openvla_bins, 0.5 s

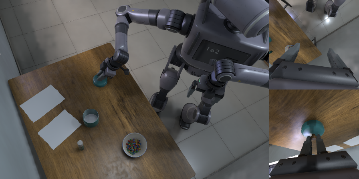R -188 -69 1263, -60 42 68, 9 88 -47, 19. L 277 33 966, -12 47 88, 95 32 -4, 94. Camera 1146, 12 -47 -88

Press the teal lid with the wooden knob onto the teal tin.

134 111 69 133 112 99 1 128 128 128 128 128 128 255
